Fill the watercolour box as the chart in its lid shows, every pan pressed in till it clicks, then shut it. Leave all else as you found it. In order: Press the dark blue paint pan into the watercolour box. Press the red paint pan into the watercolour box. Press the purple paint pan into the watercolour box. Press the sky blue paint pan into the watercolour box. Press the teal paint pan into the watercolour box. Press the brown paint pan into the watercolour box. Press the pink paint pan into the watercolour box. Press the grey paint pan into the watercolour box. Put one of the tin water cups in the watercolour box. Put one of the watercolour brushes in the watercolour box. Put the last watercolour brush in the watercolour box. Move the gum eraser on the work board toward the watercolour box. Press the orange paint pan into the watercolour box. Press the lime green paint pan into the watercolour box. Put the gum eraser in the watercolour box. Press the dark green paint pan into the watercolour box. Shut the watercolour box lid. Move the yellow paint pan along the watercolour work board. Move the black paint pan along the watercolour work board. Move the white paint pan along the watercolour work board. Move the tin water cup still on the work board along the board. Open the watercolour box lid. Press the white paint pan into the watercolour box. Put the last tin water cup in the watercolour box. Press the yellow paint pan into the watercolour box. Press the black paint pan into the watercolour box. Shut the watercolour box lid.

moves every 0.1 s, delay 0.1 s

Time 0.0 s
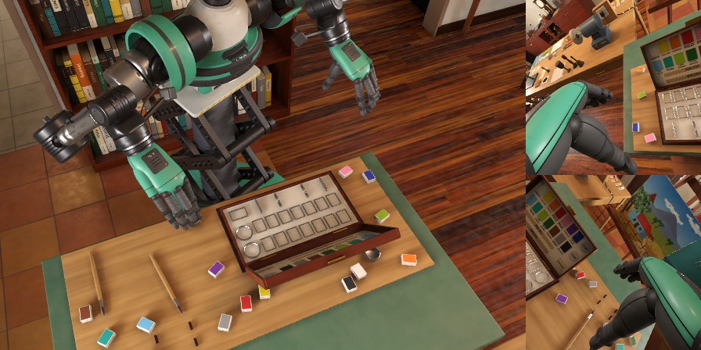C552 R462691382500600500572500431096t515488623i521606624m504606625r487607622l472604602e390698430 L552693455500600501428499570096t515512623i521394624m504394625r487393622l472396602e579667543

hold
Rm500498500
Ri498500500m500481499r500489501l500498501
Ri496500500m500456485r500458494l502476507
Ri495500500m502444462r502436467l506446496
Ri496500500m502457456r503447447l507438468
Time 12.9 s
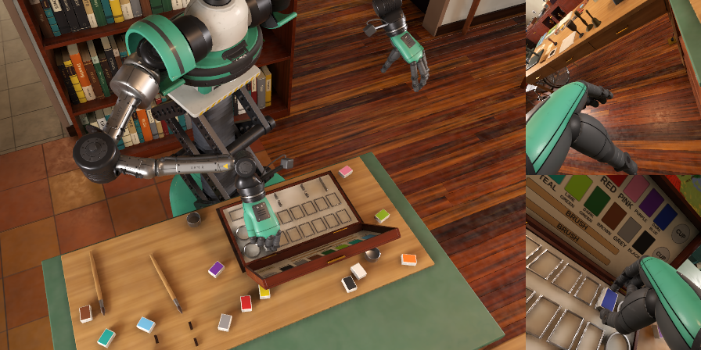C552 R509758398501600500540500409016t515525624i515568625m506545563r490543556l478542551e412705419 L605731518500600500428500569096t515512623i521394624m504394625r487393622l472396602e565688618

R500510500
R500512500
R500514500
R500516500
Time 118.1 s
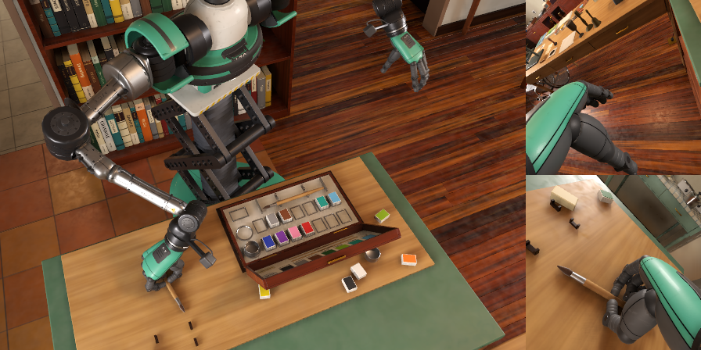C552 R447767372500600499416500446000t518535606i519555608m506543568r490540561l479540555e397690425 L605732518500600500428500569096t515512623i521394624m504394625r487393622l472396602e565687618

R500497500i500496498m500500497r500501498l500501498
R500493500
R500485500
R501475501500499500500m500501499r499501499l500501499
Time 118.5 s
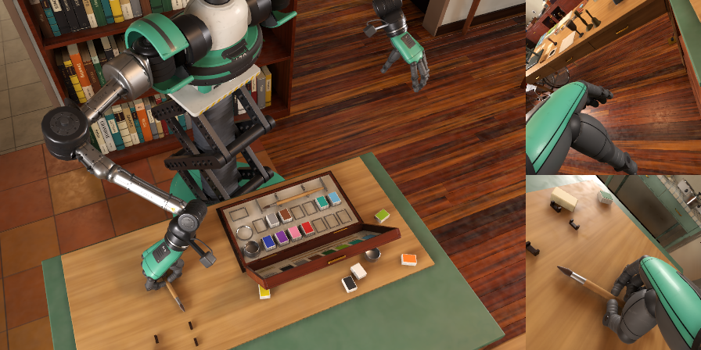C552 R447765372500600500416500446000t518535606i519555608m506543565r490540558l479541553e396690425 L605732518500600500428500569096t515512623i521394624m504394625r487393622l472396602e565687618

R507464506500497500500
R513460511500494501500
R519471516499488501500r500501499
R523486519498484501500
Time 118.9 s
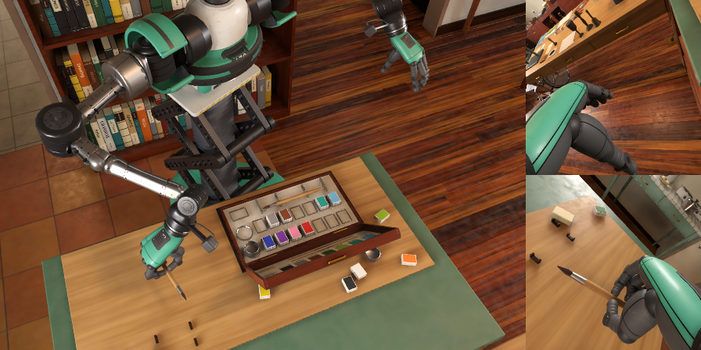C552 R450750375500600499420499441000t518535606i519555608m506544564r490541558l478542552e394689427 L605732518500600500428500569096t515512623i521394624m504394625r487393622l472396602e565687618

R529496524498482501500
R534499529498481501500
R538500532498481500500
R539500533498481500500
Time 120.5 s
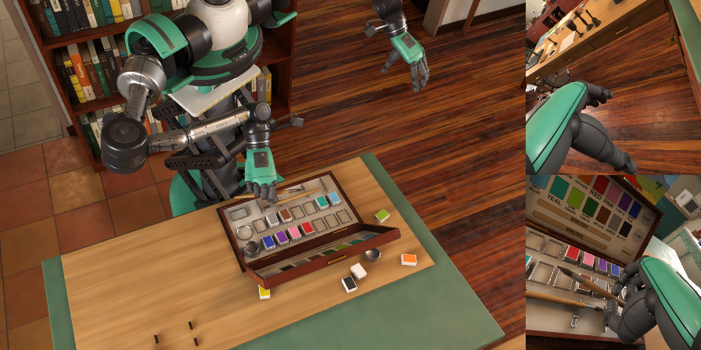C552 R512749428504599487519486403000t518535606i519555608m506544564r490542557l478542552e436687413 L606732518500600500428500569096t515512623i521394624m504394625r487393622l472396602e565687618

R523512520499486500500e523502501
R523521520499489500500e528509502
R516525513500493500500e520511502
R507523506500496499500
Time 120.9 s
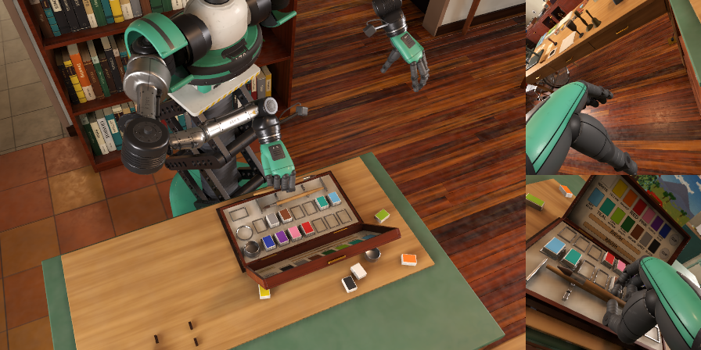C552 R522755436506599486537484409000t518535606i519555608m506544564r490542557l478542552e446690414 L605732518500600500428500569096t515512623i521394624m504394625r487393622l472396602e565687618

R501513501
hold
R499500500500500500500
hold
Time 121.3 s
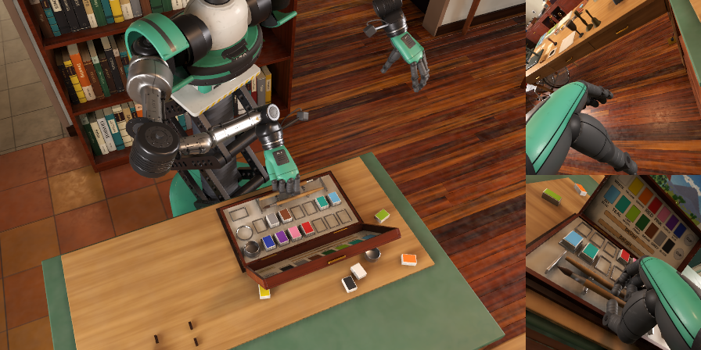C552 R523760437508599486539484409000t518535606i519555608m506544564r490542557l478542552e446691414 L605732518500600500428500569096t515512623i521394624m504394625r487393622l472396602e565687618

R500500500499500500500
R500500500496501497500
R500500501492501495500
R500501502490502494500
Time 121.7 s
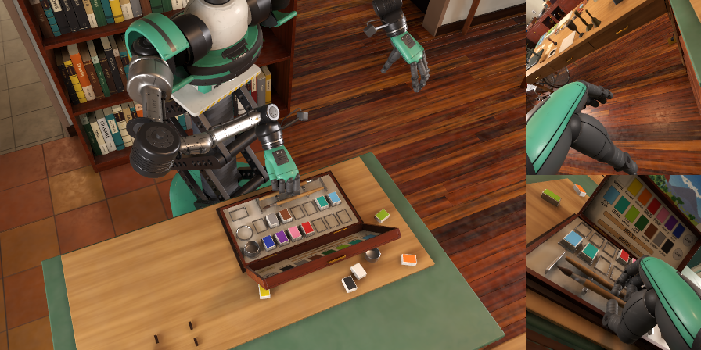C552 R523760436510598482538480410000t518535606i519555608m506544564r490542557l478542552e448692414 L606732518500600500428500569096t515512623i521394624m504394625r487393622l472396602e565687618

R501502501491502495500
R501503500494501497500
R500504500
R499504500
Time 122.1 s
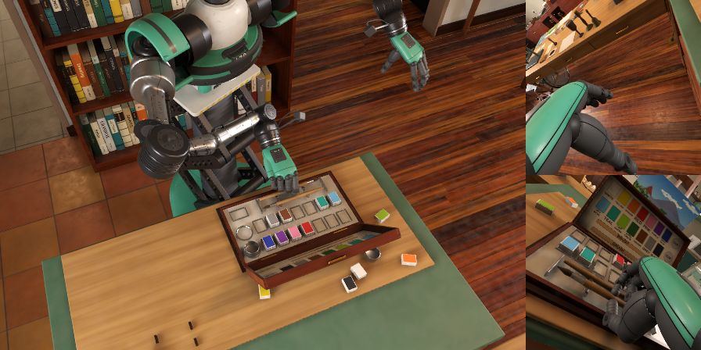C552 R523761436515595471535468412000t518535606i519555608m506544564r490542557l478542552e451695415 L606732518500600500428500569096t515512623i521394624m504394625r487393622l472396602e565687618

R500503500
R500503500
R500500500
hold
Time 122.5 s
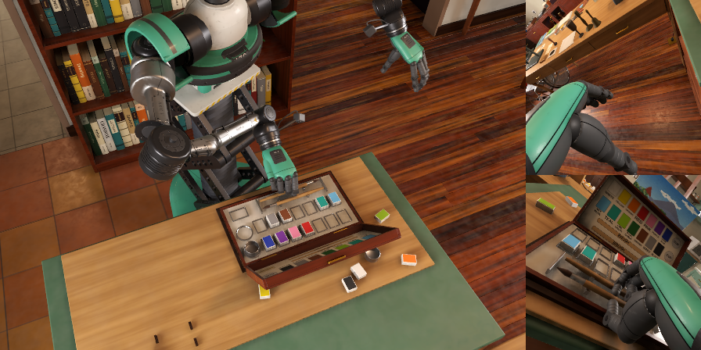C552 R523762437515595471535468412000t517535606i519555608m506544564r490542557l478542552e451695415 L605732518500600500428500569096t515512623i521394624m504394625r487393622l472396602e565687618

hold
hold
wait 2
R500499500t501502499
Rt500501500i500498499
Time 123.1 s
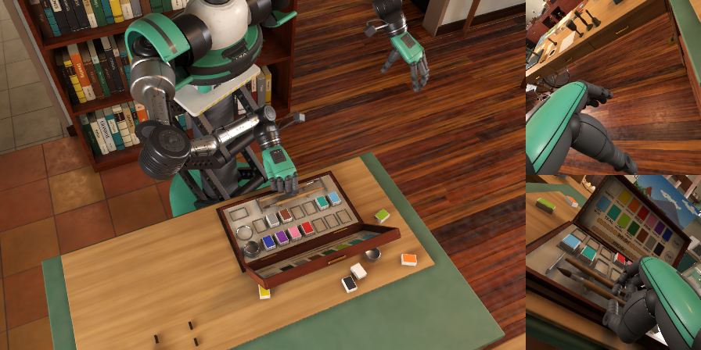C552 R523762436515595472535468412000t517535606i519555608m506544564r490542557l478542552e451695415 L605732518500600500428500569096t515512623i521394624m504394625r487393622l472396602e565687618

R500498500t500499500i500501500
hold
R500498500t500498500i500502500
R500497500t500498500i500503500
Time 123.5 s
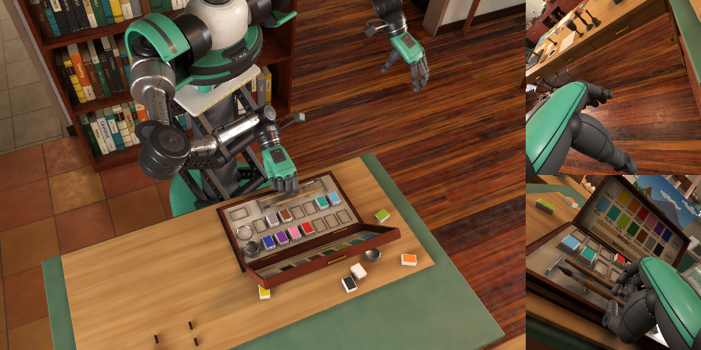C552 R523761436515595471535468412002t517534606i519556608m506544564r490542557l478542552e451695415 L605732518500600500428500569096t515512623i521394624m504394625r487393622l472396602e565687618

R499491501t500495500i499506500m500500501r500500501l500500501
R499483502t500495500i499508500m500499505r500498503
R496471508t500497500m500499507r500499506l501497503
R494464514m500499507r500499505l500499503e501485499
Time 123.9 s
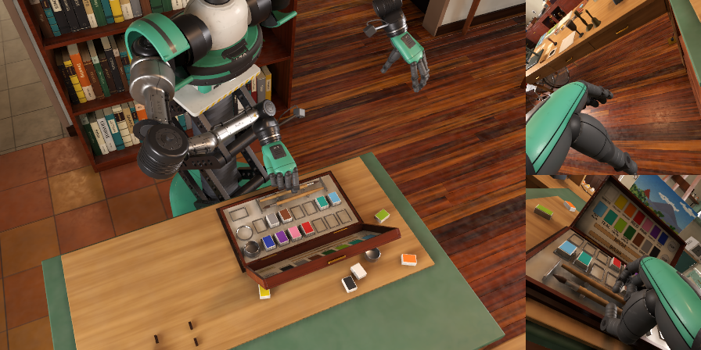C552 R523754438515595471535468412010t517528606i518564608m506543568r490540560l478541553e450693415 L606732518500600500428500569096t515512623i521394624m504394625r487393622l472396602e565687618

R494468514t500501500m500500505r500499503
R496478510r500500502l500500502
R498489505m500500502r500500502
Rr500500502l500500502
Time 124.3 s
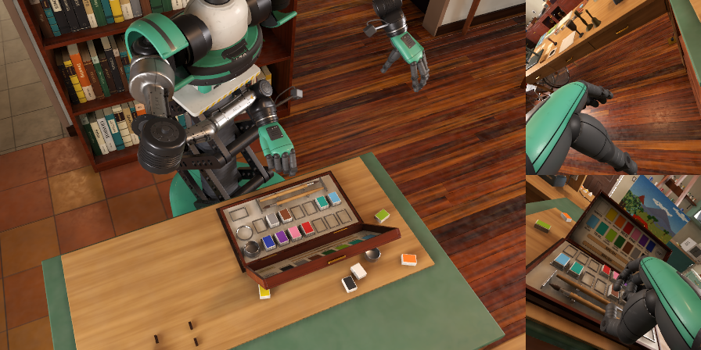C552 R521744442515595471535468412010t517529606i518565608m506543573r490540564l478540556e451689415 L606732518500600500428500569096t515512623i521394624m504394625r487393622l472396602e565687618

Rr500500502l500500502
hold
hold
Rt501497504i499504506l501500501
Rt500487514i497516515
